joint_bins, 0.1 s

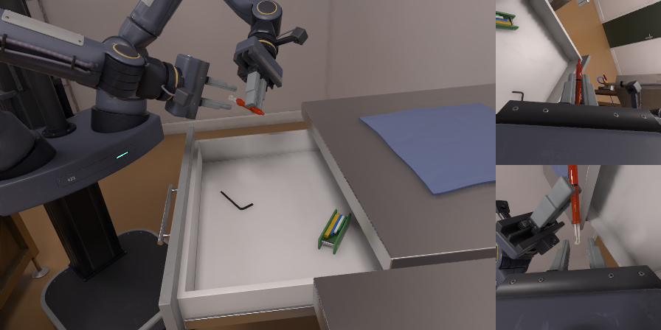R joints -4 47 34 101 55 10 -19, 476 179 263, 23 87 -44, -10 -43 -90, 28. L joints 36 29 31 97 35 42 -36, 554 172 265, 42 -74 -52, -16 -62 77, 9. Torso joints 467. Camera 973 -307 516, -58 62 -52, 76 65 -7

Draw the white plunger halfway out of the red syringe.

128 128 128 128 128 128 128 70 128 128 128 128 128 128 128 1 128
